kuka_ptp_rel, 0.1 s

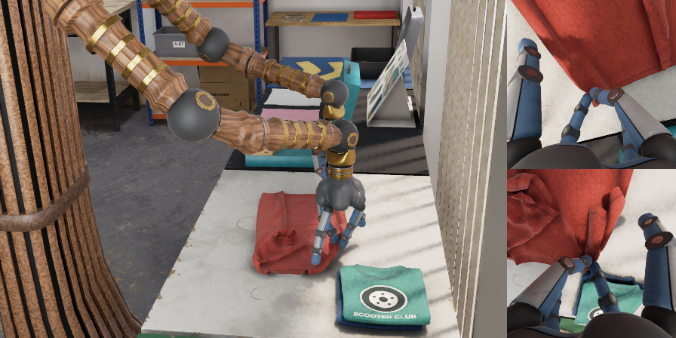R joints 19 47 -84 61 48 -75 75, 710 -50 67, 0 0 -100, 87 -49 0, 0, tips 0 -11 181, 115 0 177, 0 7 182, -116 0 177. L joints 51 43 -87 71 44 -78 44, 686 317 61, 1 0 -100, -94 -34 0, 0, tips 0 8 179, 126 0 173, 0 -10 181, -116 0 177. Torso joints 609. Base. Camera 716 -1584 911, -13 91 -39, 99 13 -3

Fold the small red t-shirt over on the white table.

R: PTP_REL {A1 0.03, A2 0.01, A3 0.02, A4 0.05, A5 0.00, A6 -0.05, A7 0.00}
L: PTP_REL {A1 0.11, A2 -0.04, A3 -0.05, A4 0.16, A5 -0.05, A6 -0.08, A7 0.04}
